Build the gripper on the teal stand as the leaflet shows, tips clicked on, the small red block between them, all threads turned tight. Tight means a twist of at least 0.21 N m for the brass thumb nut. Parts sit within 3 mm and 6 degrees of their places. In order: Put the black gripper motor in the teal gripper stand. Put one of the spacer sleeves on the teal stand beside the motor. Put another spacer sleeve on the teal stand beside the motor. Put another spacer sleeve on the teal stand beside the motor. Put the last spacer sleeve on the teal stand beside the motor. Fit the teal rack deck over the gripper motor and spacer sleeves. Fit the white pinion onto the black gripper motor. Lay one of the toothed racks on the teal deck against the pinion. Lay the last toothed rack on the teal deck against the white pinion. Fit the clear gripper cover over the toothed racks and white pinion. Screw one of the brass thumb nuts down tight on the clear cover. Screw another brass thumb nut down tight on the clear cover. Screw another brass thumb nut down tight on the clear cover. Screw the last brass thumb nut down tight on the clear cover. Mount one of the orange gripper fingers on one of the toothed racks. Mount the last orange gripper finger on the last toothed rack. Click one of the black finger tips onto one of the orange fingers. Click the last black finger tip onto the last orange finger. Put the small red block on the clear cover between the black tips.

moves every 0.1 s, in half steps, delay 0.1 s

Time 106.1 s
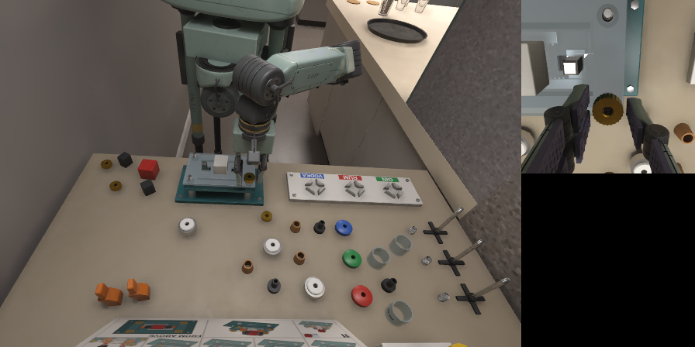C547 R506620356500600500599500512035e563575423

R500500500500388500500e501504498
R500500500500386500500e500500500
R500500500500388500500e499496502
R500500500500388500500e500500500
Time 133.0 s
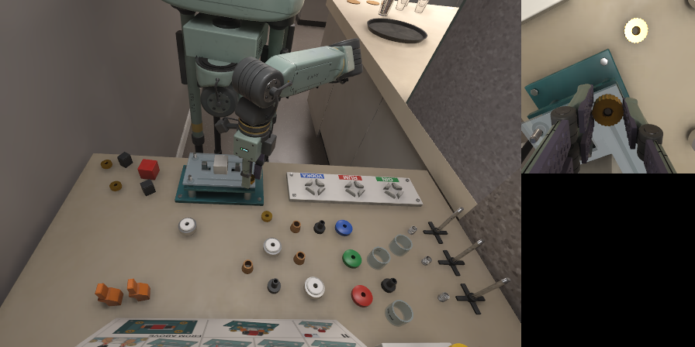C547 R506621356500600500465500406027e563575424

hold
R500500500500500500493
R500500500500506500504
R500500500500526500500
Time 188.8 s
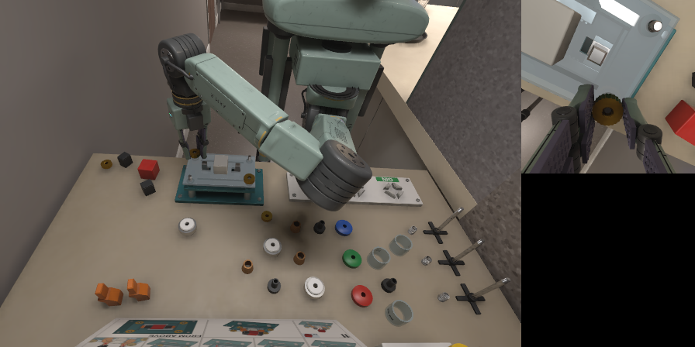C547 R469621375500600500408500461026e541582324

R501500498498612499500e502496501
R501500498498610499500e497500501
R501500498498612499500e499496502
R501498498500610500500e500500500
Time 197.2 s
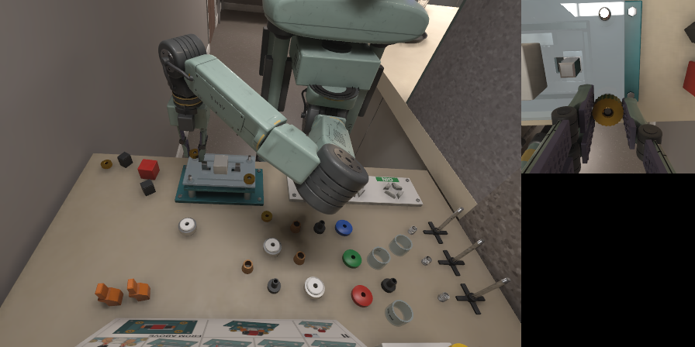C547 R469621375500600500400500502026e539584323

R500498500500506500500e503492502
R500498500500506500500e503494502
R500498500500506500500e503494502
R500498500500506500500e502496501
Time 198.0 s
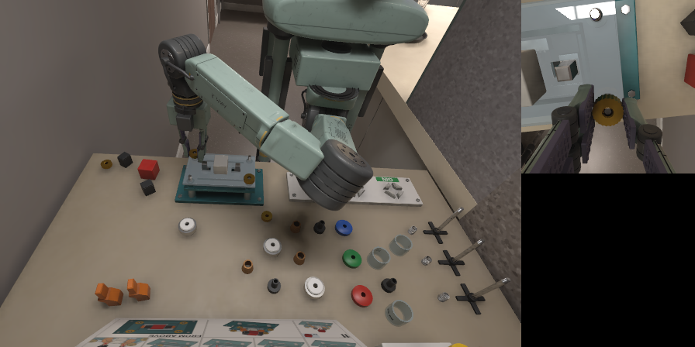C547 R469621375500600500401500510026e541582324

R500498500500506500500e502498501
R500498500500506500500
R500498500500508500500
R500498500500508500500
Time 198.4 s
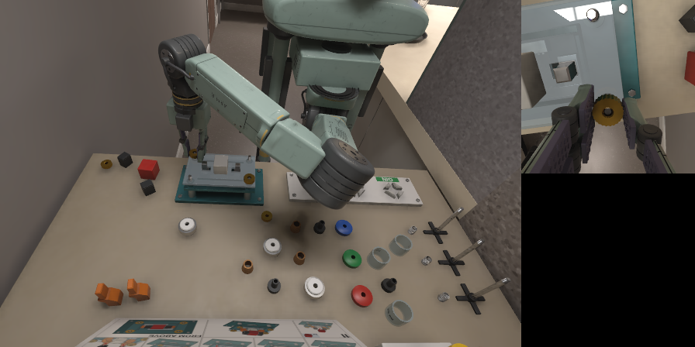C547 R469621375500600500401500513026e541581324

R500498500500508500500
hold
R500498500500504500500
hold
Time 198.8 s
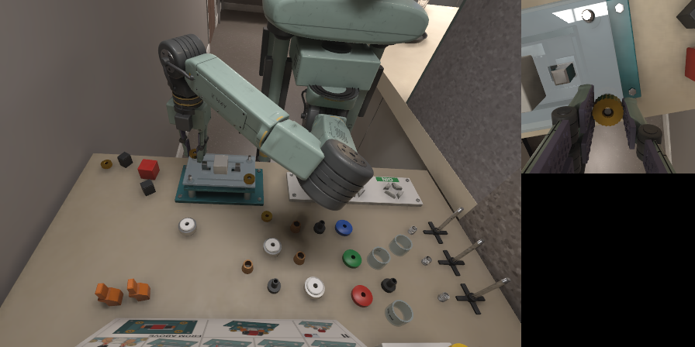C547 R469621375500600500402500517026e541582324

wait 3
R500496500
hold
hold
R500496500500502500510
R500496500500502500509
hold
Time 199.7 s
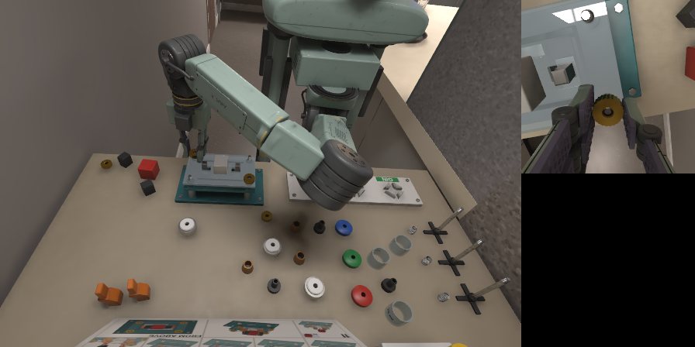C547 R469621375500600500402500518026e541582324

hold
hold
hold
hold
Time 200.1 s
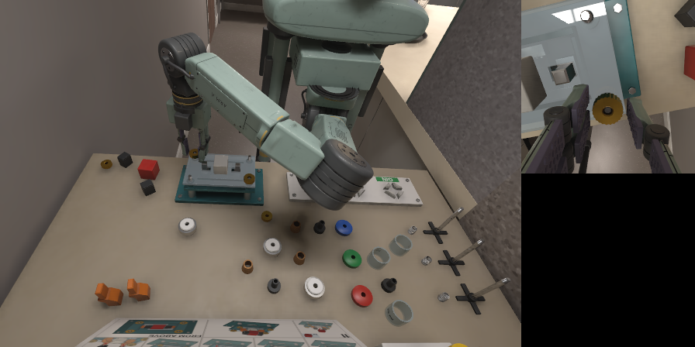C547 R469621375500600500402500519035e541582324

hold
hold
hold
R500502500
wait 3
R500500500500472500500
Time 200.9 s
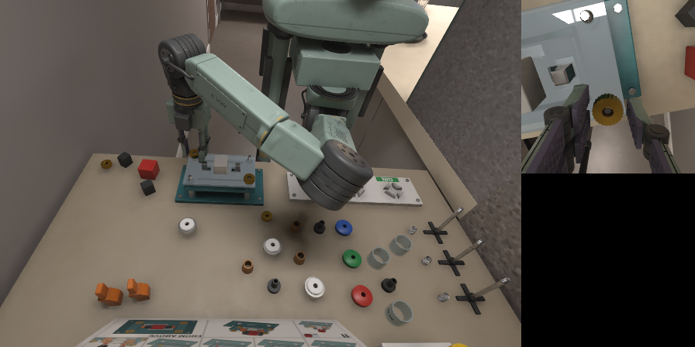C547 R469621375500600500402500519035e541582324

R500500500500440500500
R500500500500412500500
R502500501500394500500e518460513
R503500499500388500500e512478507
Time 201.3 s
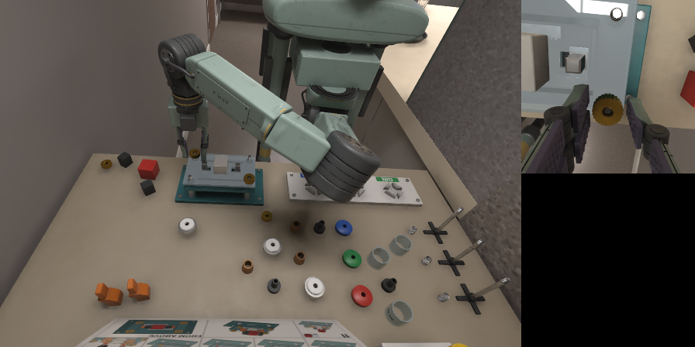C547 R469621375500600500402500480035e543576326

R501500498502386501500e503502499
R500500500502382501500e499508497
R500500500500382500500e500498500
R500500500500384500500e500498500
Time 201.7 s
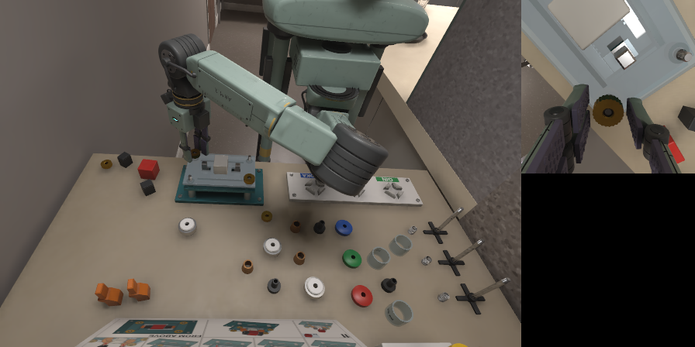C547 R469621375500600500450500414035e544574326

R500500500500388500483e503494502
R500500500500402500500e498504499
R500500500500426500500e500502500
R499500502500458500500
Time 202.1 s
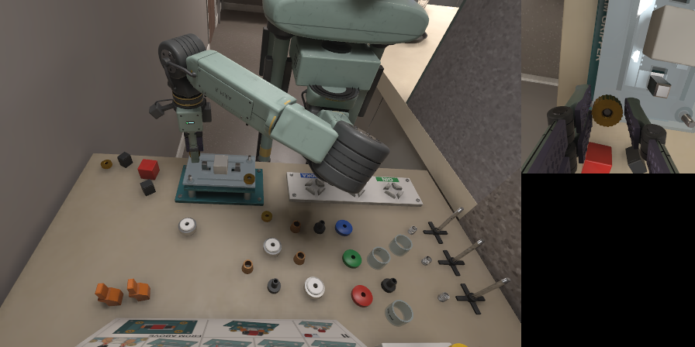C547 R469621375500600500526500404028e544574326

R500500500500486500500
hold
hold
R500500500500528500500
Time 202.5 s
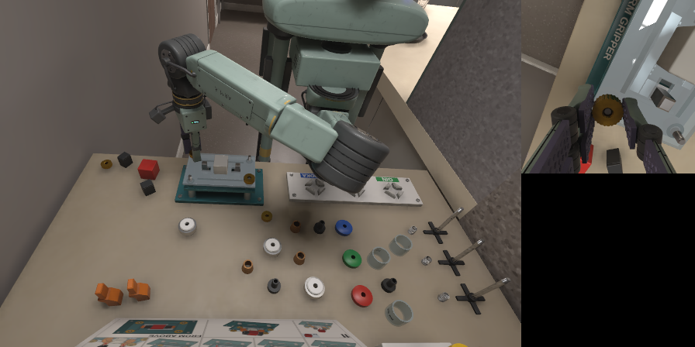C547 R469621375500600500544500410026e545573327

R500500500500558500500
R502500501500586500500
R500500500500474500500
hold
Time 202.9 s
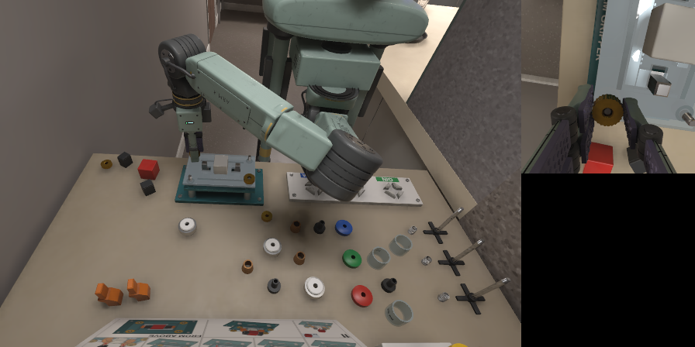C547 R469621375499600500509500400027e543578325

hold
hold
hold
R500500500500506500500
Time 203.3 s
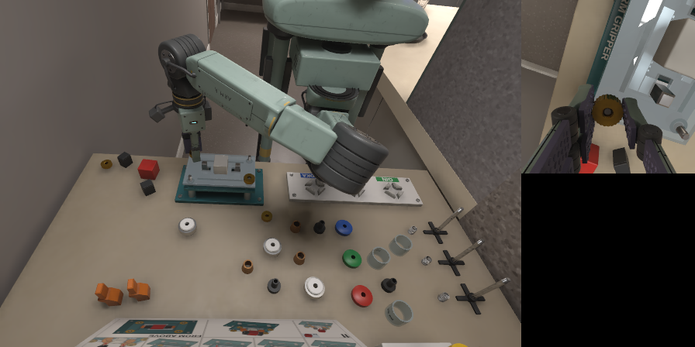C547 R469621375500600500537500407026e544574326

R500500500500512500500
R500500500500516500500
R500500500500516500500
R500500500500514500500
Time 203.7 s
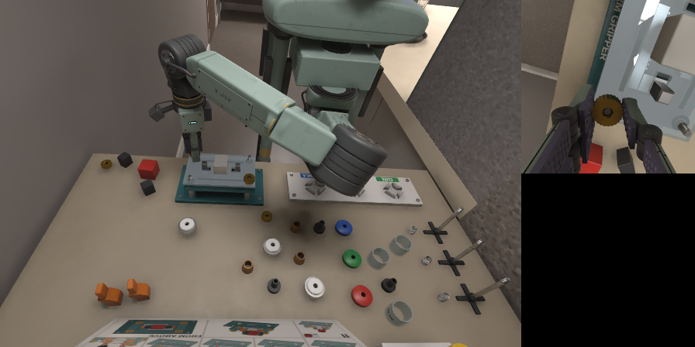C547 R469621375500600500532500405026e544575326

R500500500500510500500
R500500500500508500500
R500500500500506500500
R500500500500506500500
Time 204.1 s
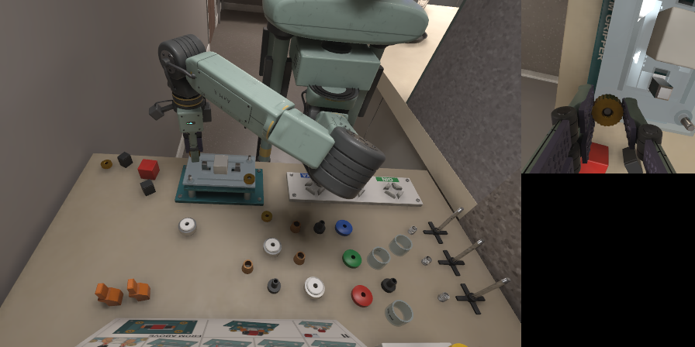C547 R469621375500600500523500403026e544576326

R500500500500506500500
R500500500500506500500
R500500500500508500500
R500500500500508500500
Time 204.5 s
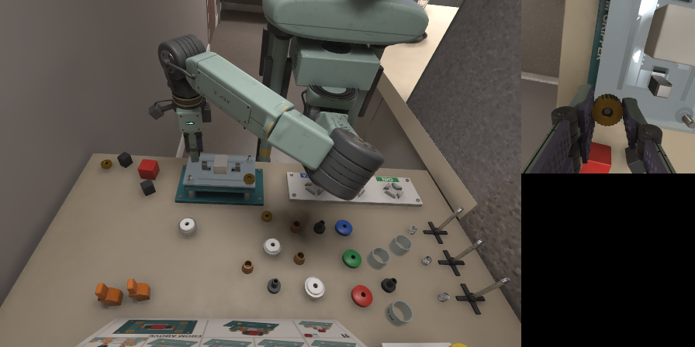C547 R469621375500600500520500402026e543576325

R500500500500506500500
R500500500500506500500
R502500501500508500500
R502500501500512500500e495512497
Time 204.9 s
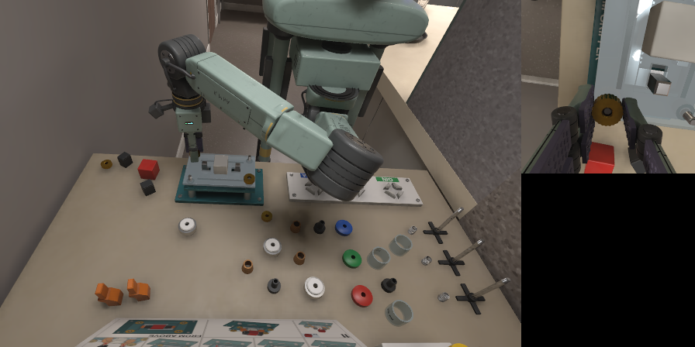C547 R469621375500600500516500401026e543577325

R502500501500514500500
R500500500500516500500
R500500500500516500500
R500500500500512500500
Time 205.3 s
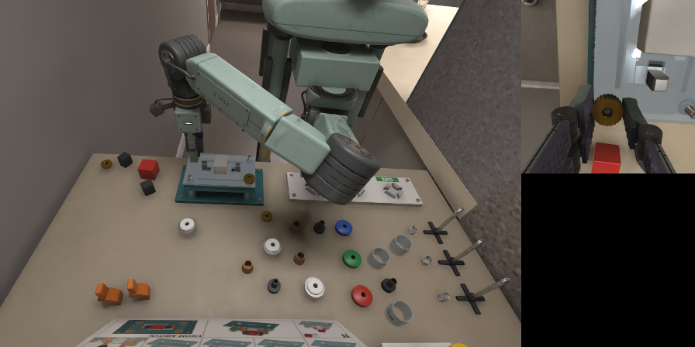C547 R469621375499600500507500400026e542579325

hold
hold
R502500501500502500510
R502500501500500500509
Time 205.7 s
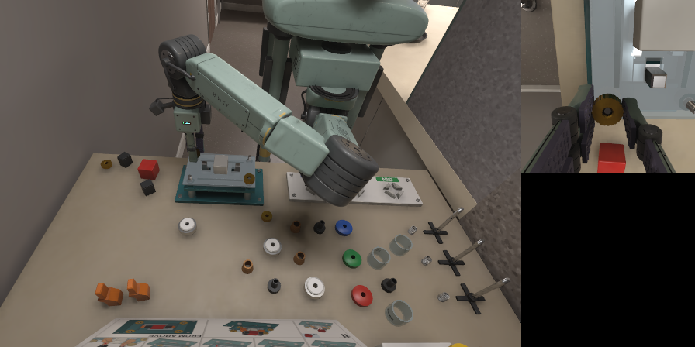C547 R469621375499600500502500400026e542580324

hold
hold
hold
hold
R500500500500474500500
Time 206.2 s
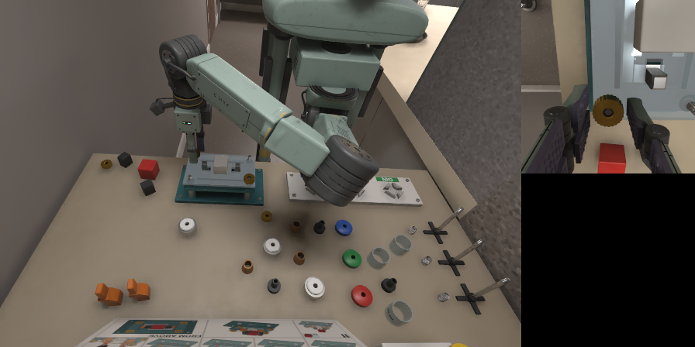C547 R469621375499600500502500400035e542580324

R500500500501444498500
R500500500501416498500
R500498500500398500500e507480507
R500498500500392500500e497504498
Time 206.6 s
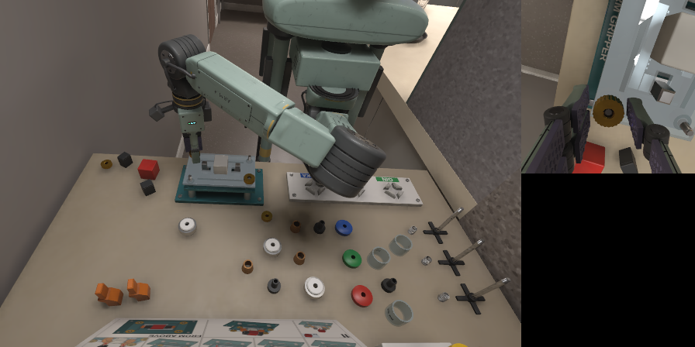C547 R469621375500600500539500408035e545574327

R500502500500390500500e498502499
R500502500500388500500e500502500
R500500500500388500500e502496501
R500500500500388500500e502496501
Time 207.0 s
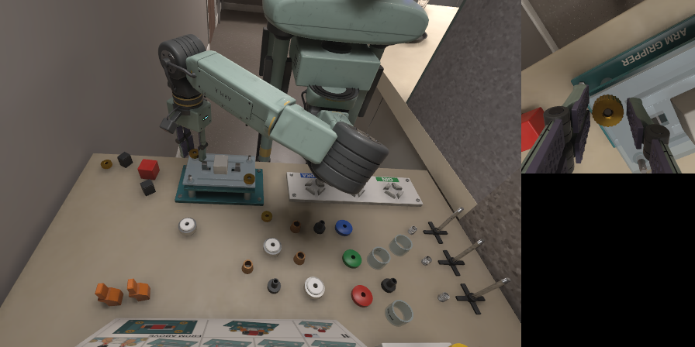C547 R469621375500600500593500464035e544574326

R500500500500392500483
R500500500500408500500e506486506
R500498500500428500500e499504497
R500500500502458501500
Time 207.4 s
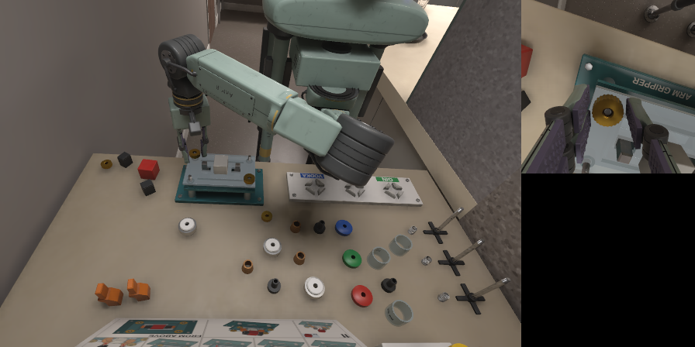C547 R469621375500600499592500539031e546571328

hold
hold
hold
hold
R500500500500500500490
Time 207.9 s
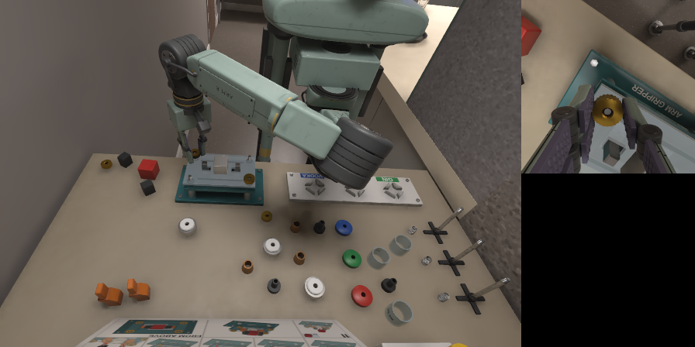C547 R469621375499600500583500556026e546572327

hold
hold
R500500500500528500500
R500500500500560500500
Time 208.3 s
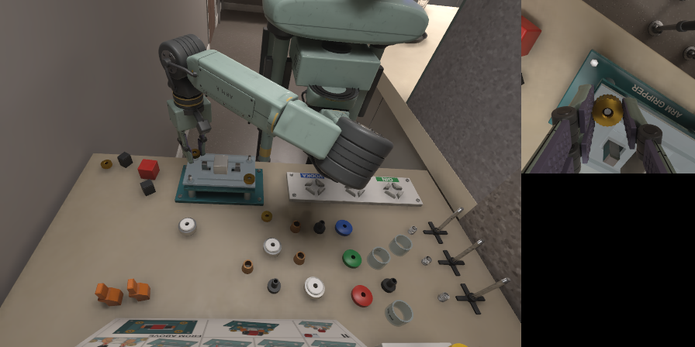C547 R469621375499600500584500554026e546572327

R500500500500500500500
hold
hold
hold
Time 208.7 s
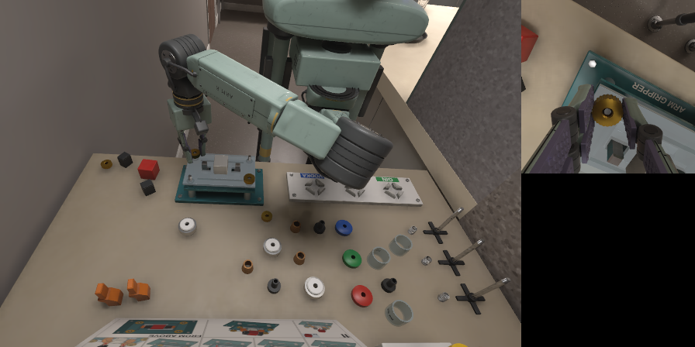C547 R469621375500600500587501549026e546572327

hold
R500500500500500500500
R500500500500506500500
R500500500500512500500e494512494
R500500500500516500500
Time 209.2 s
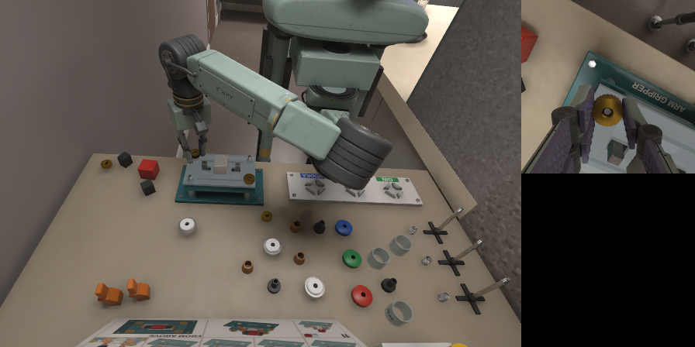C547 R469621375500600500588500547026e546572327

R500500500500518500500
R500500500500514500500
R500500500500510500500
R500500500500508500500
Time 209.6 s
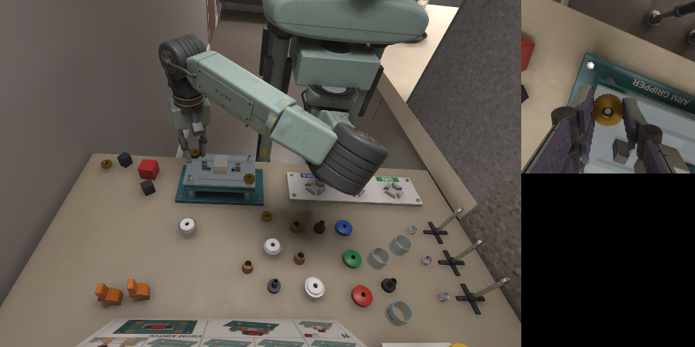C547 R469621375499600500592501539026e545574326

R500500500500506500500
R500500500500506500500
R500500500500508500500
R500500500500508500500
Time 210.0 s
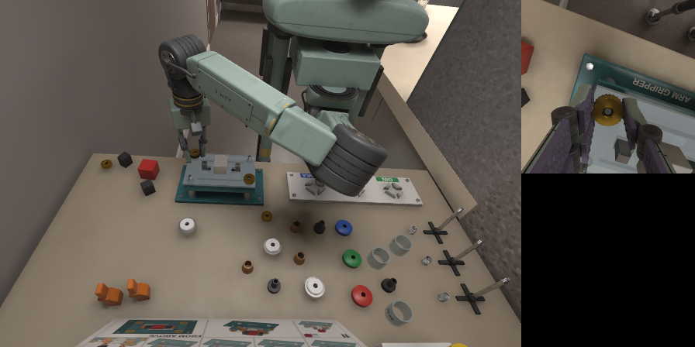C547 R469621375499600500594500535026e544575326

R500500500500508500500
hold
R500500500500506500500
R500500500500508500500
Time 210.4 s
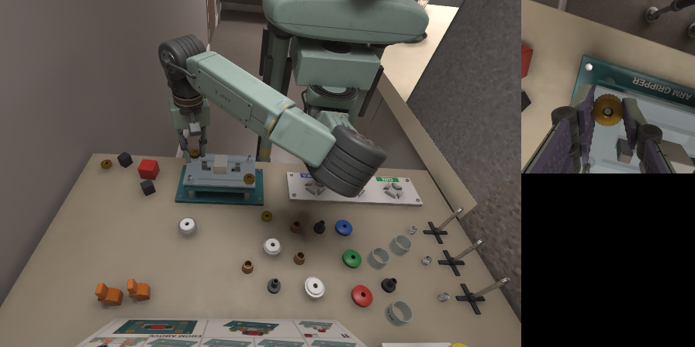C547 R469621375500600500595500532026e544575326

R500500500500510500500
R500500500500512500500
R500500500500514500500
R500500500500514500500
